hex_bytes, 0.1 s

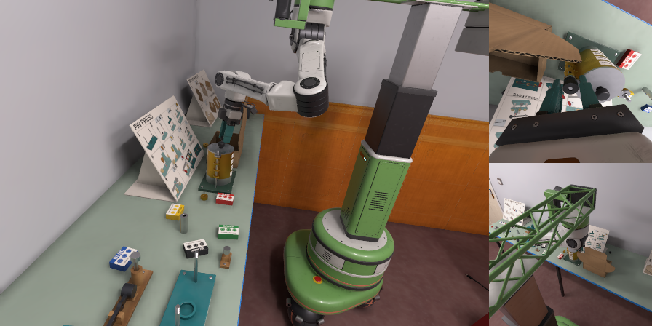R -36 421 1068, -16 99 -7, 39 0 -92, 34. Base. Camera 586, 5 44 90, 99 -10 0

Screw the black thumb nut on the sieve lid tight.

7F88027FC81788A7BFA26800800800
